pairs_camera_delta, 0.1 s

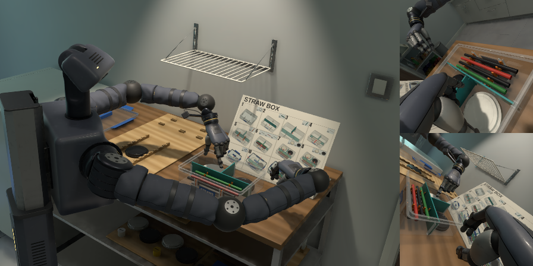R 266 169 1527, -21 57 79, -26 -82 52, 26, tips 15 26 124, 24 67 125, 6 67 125, -10 40 66, -22 39 59. L 53 102 1738, -5 91 41, -50 -38 78, 71, tips 15 13 123, 15 -104 124, 7 -43 74, -10 -41 66, -21 -39 59. Base. Camera 1705, 6 -90 -43

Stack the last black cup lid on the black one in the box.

R: position x=+0 y=+0 z=+0 grip=+1 thumb thumb_x=+0 thumb_y=+0 thumb_z=+0 index index_x=+1 index_y=+1 index_z=+0 middle middle_x=+0 middle_y=+0 middle_z=+0 ring ring_x=+0 ring_y=+0 ring_z=+0 little little_x=+0 little_y=+0 little_z=+0 | L: position x=-20 y=-30 z=-5 rotation rx=+0.3 ry=-3.8 rz=-1.4 grip=+1 thumb thumb_x=+0 thumb_y=+0 thumb_z=+0 index index_x=+0 index_y=-1 index_z=+0 middle middle_x=+0 middle_y=+0 middle_z=-1 ring ring_x=+0 ring_y=+0 ring_z=-1 little little_x=+0 little_y=+0 little_z=-1 | base forward=+0 left=+0 turn_left=+0.0
